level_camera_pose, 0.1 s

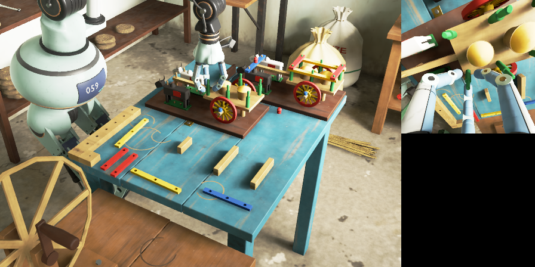R 18 734 1280, -1 100 -1, 17 -1 -99, 26, tips 0 -21 146, 18 11 147, -18 11 146. Base. Camera 849, 0 58 81, 100 1 0
R505684570499600499517499401026t500500500i500500500m500500500 B500500500

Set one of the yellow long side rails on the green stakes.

R505681570499600499517499401026t500499499
